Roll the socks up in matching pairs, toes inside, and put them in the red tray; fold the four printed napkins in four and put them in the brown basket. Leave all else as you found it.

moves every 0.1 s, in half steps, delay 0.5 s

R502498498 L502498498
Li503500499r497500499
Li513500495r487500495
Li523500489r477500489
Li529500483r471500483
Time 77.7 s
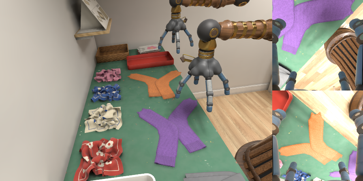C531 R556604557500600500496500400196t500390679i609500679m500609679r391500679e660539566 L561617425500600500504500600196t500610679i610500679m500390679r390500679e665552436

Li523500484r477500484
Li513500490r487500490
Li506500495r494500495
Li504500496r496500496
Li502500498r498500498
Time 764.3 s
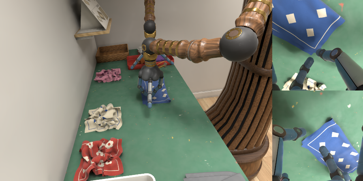C531 R514638548500600497506497400053t500448679i644500659m500520679r354500657e533507633 L507640470496600501598504483017t500508678i646500657m500471679r354500657e578550392

R500504470 L521476453502522504500e534468462
R502508460 L521478451502518504500
R503510450500500500500 L521480449502514504500
R505512446 L521482447500514502500
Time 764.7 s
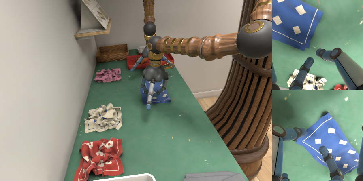C531 R513639541501600497507497400053t500448679i644500659m500520679r354500657e530509627 L511635458492600503594508466017t500508678i646500657m500471679r354500657e585543381

R503512446e489520447 L521480449500514502500
R503514448e489516445 L519480449502512502500
R505514448 L519480449502512502500
R503512450 L521480449502512502500
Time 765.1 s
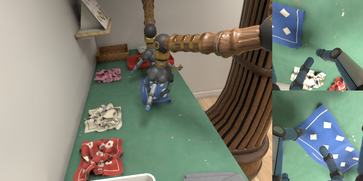C531 R513641532500600498508498400053t500448679i644500659m500520679r354500657e528513619 L515631447489599506587512453017t500508678i646500657m500471679r354500657e595537372

R503512448 L519480449502514504500e539468476
R505512446 L519480449502514504500
R503512452 L519482453502512502500
R502516472 L512488473
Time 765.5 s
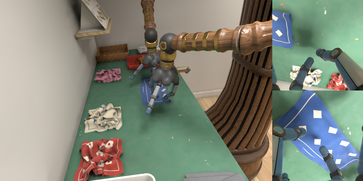C531 R514644520501600499508499400053t500448679i644500659m500520679r354500657e525517607 L519627435488599508582514444017t500508678i646500657m500471679r354500657e605531365

R502522492e503514482 L506494494500502500500
R500524504
R500522504
R502516502
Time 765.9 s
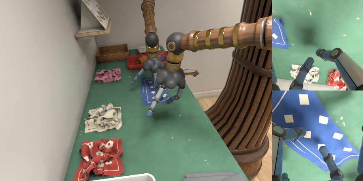C531 R514647508501600499508499400053t500448679i644500659m500520679r354500657e525521597 L523623424487598511575517437017t500508678i646500657m500471679r354500657e615524359

R504510502
R502508502
R502506502
hold
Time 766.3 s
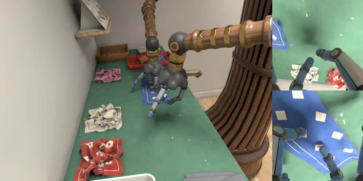C531 R513653507500600498508498400053t500448679i644500659m500520679r354500657e526524594 L523622423487598511575517436017t500508678i646500657m500471679r354500657e616524359

hold
hold
hold
L500498504
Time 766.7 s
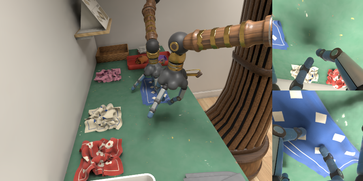C531 R514655507500600499508499400053t500448679i644500659m500520679r354500657e526526594 L523622422487598511575517436017t500508678i646500657m500471679r354500657e616524359

hold
hold
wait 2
Rt500506503
Rt500507503
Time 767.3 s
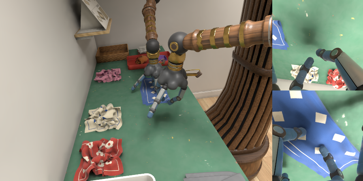C531 R514655507500600499508499400053t500448679i644500659m500520679r354500657e526526594 L523622423487598511575517436017t500508678i646500657m500471679r354500657e615524359

R502502502
Rt500507502
Rt500508502
hold
Rt500508502
Rt500508501
Rt500508501
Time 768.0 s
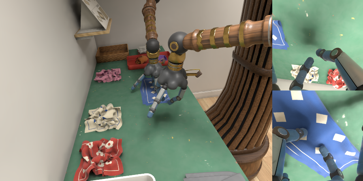C531 R514654507500600500508500400048t500452682i644500659m500520679r354500657e526525593 L523622423487598511575517436017t500508678i646500657m500471679r354500657e615524359

Rt500508501
R504512498t500510500
Rt500512498
Rt500515497
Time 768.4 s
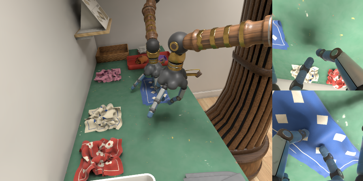C531 R513654507500600501508501400043t500457685i644500659m500520679r354500657e526525593 L523622423487598511575517436017t500508678i646500657m500471679r354500657e615524359

Rt500516496
Rt500515496
Rt500515495
Rt500514495
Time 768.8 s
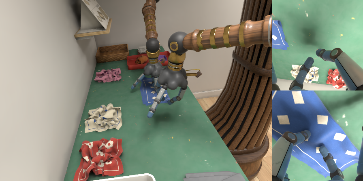C531 R513653508500600502508502400038t500462687i644500659m500520679r354500657e525525592 L523622423487598511575517436017t500508678i646500657m500471679r354500657e615524359

Rt500512496
Rt500507497
hold
hold
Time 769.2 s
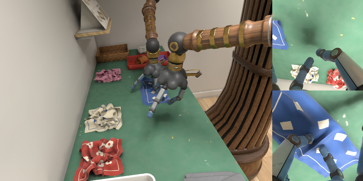C531 R513654507500600501508501400023t500478683i644500659m500520679r354500657e526525593 L523622423487598511575517436017t500508678i646500657m500471679r354500657e615524359

hold
hold
hold
hold
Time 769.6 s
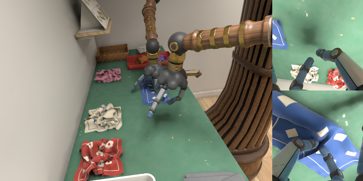C531 R514655507500600499508499400008t500491678i644500659m500519679r354500657e526526594 L523622423487598511575517436017t500508678i646500657m500471679r354500657e616524359

hold
hold
R502488502t500485501m501501500
R502474502t500480501m501508500
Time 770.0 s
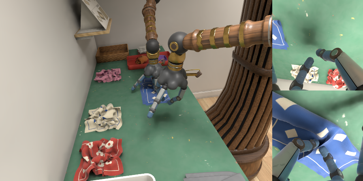C531 R514655507500600498508498400008t500492677i644500659m499519679r354500657e526526594 L523622423487598511575517436017t500508678i646500657m500471679r354500657e616524359

R500468502t500481501m501511500
R502468502m500509500e494480502
R502468502e494480500
R500470504500502500500e494480502
R495478520496514500500
R490484539492528502500
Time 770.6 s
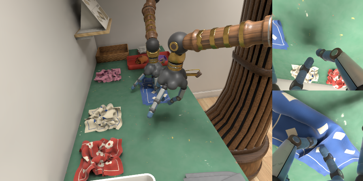C531 R514651507500600498508498400027t500476678i644500659m500523679r354500657e525524595 L523622423487598511575517436017t500508678i646500657m500471679r354500657e616524359

R487486549488532503500
R489488549488534503500
R489488549490534503500e518502565
R489488547490534503500e520502563
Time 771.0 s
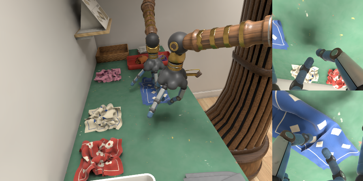C531 R513645507500600498506498400040t500470679i644500659m500530679r354500657e525519599 L523622423487598511575517436017t500508678i646500657m500471679r354500657e616524359

R489488545490532505500e524508565
R489488545490532505500e526510563
R489486547488534503500e530510564
R489488549488534503500e532512560
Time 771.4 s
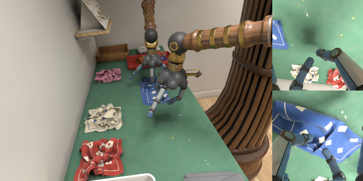C531 R510642517496599491481490402040t500470679i644500659m500530679r354500657e528520615 L523622423487598511575517436017t500508678i646500657m500471679r354500657e616524359

R489488547490534505500
R489488543490530505500
R494494526494518502500
R501498510498506500500
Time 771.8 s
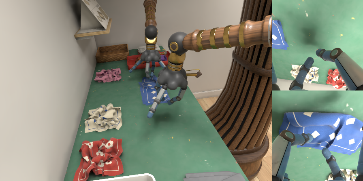C531 R507640527490598485457482411040t500470679i644500659m500530679r354500657e534521630 L523622423487598512575517436017t500508678i646500657m500471679r354500657e616524359

hold
hold
R502500502
hold
